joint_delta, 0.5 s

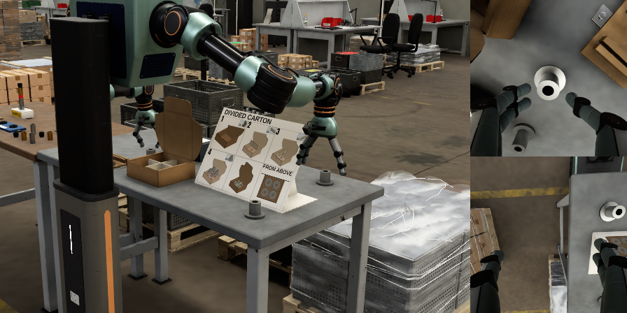R joints -11 67 109 65 -86 -73, 385 -467 1028, 0 0 -100, 0 100 0, 126, tips 0 -75 146, 12 74 147, -12 74 147. L joints 10 32 76 33 -81 -64, 487 465 893, 12 -1 -99, -55 83 -7, 50, tips 0 34 146, 12 -33 147, -12 -33 147. Torso joints 875. Base. Camera -1034 -1488 1548, 69 67 -28, 70 -72 1

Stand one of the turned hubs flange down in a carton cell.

R500500500500501500500 L507477452477541485496t500498500i500502500m500502500 B500500500
